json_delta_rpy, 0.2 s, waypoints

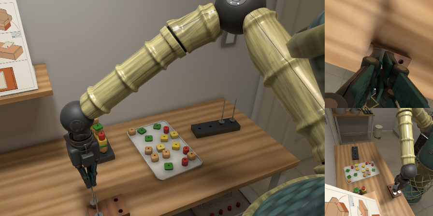R 669 143 148, 0 0 -100, 0 -100 0, 4. Base. Camera 30 260 814, 72 -42 -55, -50 -86 1

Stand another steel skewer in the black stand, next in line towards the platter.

{"arm": {"position": {"x": 5.1, "y": -20.3, "z": 31.8}, "rotation": {"roll": -0.1, "pitch": 0.0, "yaw": 0.0}, "grip": 0.00}}
